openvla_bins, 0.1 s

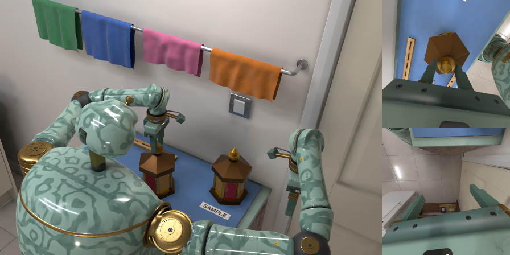R 301 209 1153, -3 80 59, 33 -55 76, 110. L -124 65 1408, -4 80 60, -36 55 -75, 44. Base. Camera 1119, 4 -80 -60

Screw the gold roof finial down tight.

128 128 128 128 128 128 255 128 121 121 128 128 128 102 128 128 128
